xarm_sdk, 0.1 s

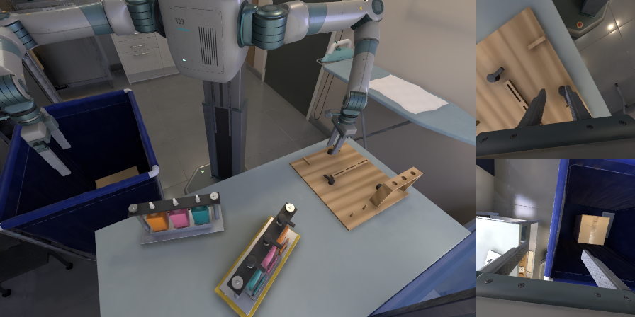R 565 -340 230, 0 0 -100, -70 -71 0, 128. L 26 600 64, 0 -1 -100, -93 -38 0, 46. Base. Camera 865 381 789, -64 -20 -74, -30 95 1
right.set_servo_cartesian([565.0, -339.9, 229.9, 179.9, 0.0, -44.8])
right.set_gripper_position(850)
left.set_servo_cartesian([25.8, 600.0, 64.3, -180.0, -0.3, -67.7])
left.set_gripper_position(307)
base.move(0.0, 0.0, 0.0)

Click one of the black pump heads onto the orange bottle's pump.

right.set_servo_cartesian([564.8, -339.6, 229.7, 179.8, 0.0, -44.8])
left.set_servo_cartesian([3.7, 604.5, 55.9, -180.0, -0.1, -66.4])
base.move(0.1, 0.0, 0.0)
